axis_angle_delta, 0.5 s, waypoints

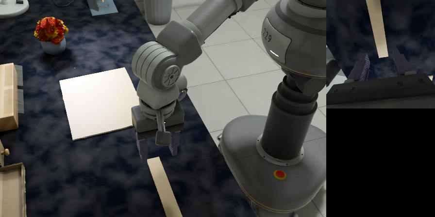R 627 332 814, 0 0 -100, 100 1 0, 56. Camera 770 831 1403, -22 -71 -67, -96 30 0

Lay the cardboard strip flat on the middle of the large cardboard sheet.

position: 0.4 -0.2 -5.0; rotation: 0.69 -0.73 -0.07 0.1
